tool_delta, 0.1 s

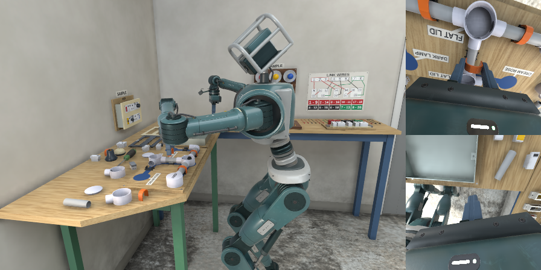R 58 275 1507, -5 100 -1, -10 0 99, 0. L -159 352 1033, 0 100 0, -19 0 -98, 36. Base. Camera 1277, -1 26 96, 100 4 0

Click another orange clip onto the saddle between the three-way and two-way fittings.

R500500500 L501494518500500501464 B500500500
